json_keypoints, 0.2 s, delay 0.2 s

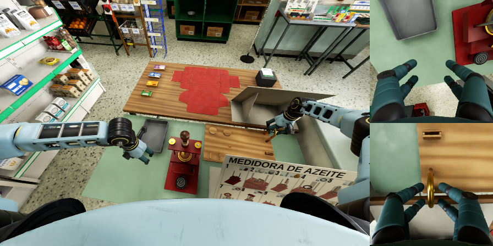R 478 -533 95, 0 0 -100, 19 98 0, 26, tips 18 -21 131, 19 21 131, -19 21 131, -19 -21 131. L 311 189 181, 0 0 -100, -41 -91 0, 54, tips 18 35 131, 19 -35 132, -19 -36 132, -19 35 131. Base. Camera 124 -3 729, 55 -1 -84, -2 -100 0
{"right": {"points": [478.1, -533.5, 215.2, 473.4, -555.4, 95.1, 481.9, -510.4, 95.3], "thumb": [18.4, -21.0, 130.9], "index": [18.6, 21.0, 130.8], "middle": [-18.6, 20.8, 130.8], "ring": [-18.6, -20.8, 131.1]}, "left": {"points": [310.7, 189.2, 301.2, 295.8, 155.6, 181.1, 325.7, 223.0, 181.2], "thumb": [18.3, 34.6, 131.1], "index": [18.6, -35.3, 131.6], "middle": [-18.6, -35.6, 131.5], "ring": [-18.6, 35.0, 131.4]}, "base": [0.0, 0.0, 0.000]}

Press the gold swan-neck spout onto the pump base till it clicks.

{"right": {"points": [479.5, -534.5, 215.1, 475.0, -555.9, 95.0, 483.2, -512.1, 95.2], "thumb": [18.4, -19.1, 130.9], "index": [18.6, 19.2, 130.8], "middle": [-18.6, 18.8, 130.8], "ring": [-18.6, -18.3, 131.1]}, "left": {"points": [310.6, 189.4, 301.2, 295.8, 155.7, 181.2, 325.7, 223.0, 181.2], "index": [18.6, -35.2, 131.7], "middle": [-18.6, -35.5, 131.6], "ring": [-18.6, 35.0, 131.5]}, "base": [-0.1, -0.2, 0.000]}
